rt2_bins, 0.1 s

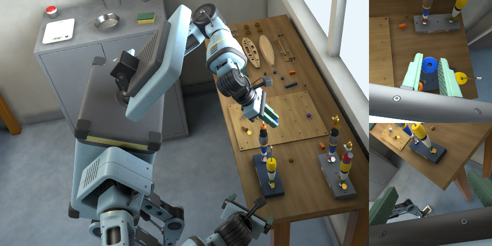R 418 -276 1071, 27 75 -60, 83 -50 -26, 110. L 524 30 1112, 62 -11 -78, -20 -98 -2, 25. Base. Camera 392 -972 2126, -12 71 -70, 99 1 -15

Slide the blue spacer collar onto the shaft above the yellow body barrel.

0 128 128 128 128 128 128 0 124 111 130 128 128 125 205 128 128 128
